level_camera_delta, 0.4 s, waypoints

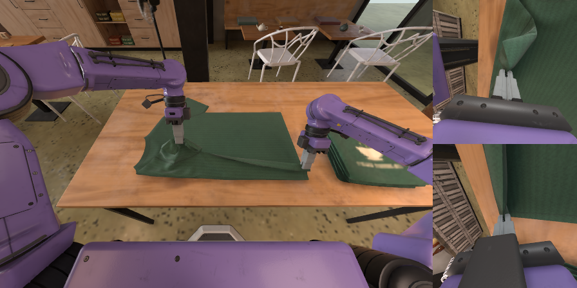R 335 486 252, 0 88 -48, 0 48 88, 3. L -134 420 321, 0 88 -48, 0 48 88, 3. Base. Head 0 54. Camera 542, 0 81 58, 100 0 0

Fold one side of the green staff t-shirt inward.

R500512511488500500497 L500538530488500500497 B500500500
